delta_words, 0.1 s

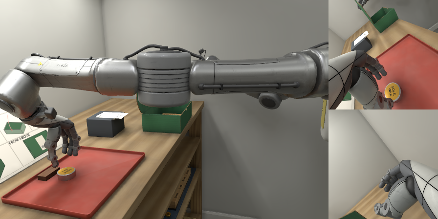R 16 188 1411, -80 27 -53, -55 0 83, 37, tips 14 25 134, 25 77 135, 6 78 135, -11 78 131. L -288 310 687, 0 100 2, -30 2 -95, 54, tips 13 -16 134, 25 -86 135, 7 -86 135, -11 -86 131. Base. Camera 1226, -1 26 97, 100 4 0

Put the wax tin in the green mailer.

R right 0 close 1t500500500i500500500m500500500r500499500 L down 16 near 1 open 13t499506500i500493500m500493500r500493500 B500500500
